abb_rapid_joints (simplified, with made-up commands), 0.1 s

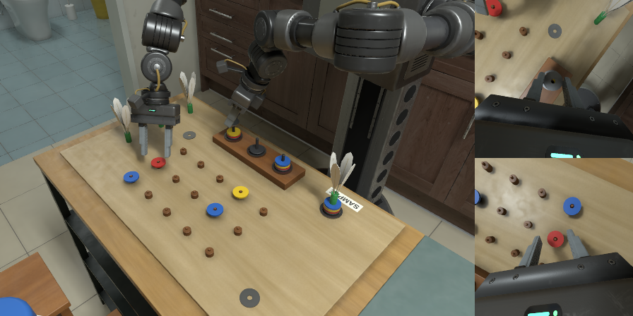R joints 101 15 -121 75 -41 10 -68, 691 -98 62, 30 30 -91, 70 -71 0, 50. L joints 101 6 -102 109 -58 -10 -47, 475 -63 94, 21 -37 -91, -87 -50 0, 36. Torso joints 617. Base. Camera 969 605 648, -47 -61 -64, -80 61 0
T_ROB_R: MoveAbsJ [101.2,15.0,-120.8,74.5,-41.3,9.6,-68.2], v10, fine, tool0;
T_ROB_R: g_MoveTo 49.8;
T_ROB_L: MoveAbsJ [101.0,5.6,-102.2,109.2,-57.5,-10.4,-47.3], v10, fine, tool0;
T_ROB_L: g_MoveTo 36.0;
Set_torso [617.0];
Set_base [0.0,0.0,0.0];

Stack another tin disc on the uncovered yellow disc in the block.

T_ROB_R: MoveAbsJ [100.6,14.7,-120.9,74.1,-40.9,9.3,-68.4], v40, fine, tool0;
T_ROB_L: MoveAbsJ [100.6,5.9,-102.5,109.7,-57.4,-11.0,-47.3], v30, fine, tool0;
T_ROB_L: g_MoveTo 32.7;
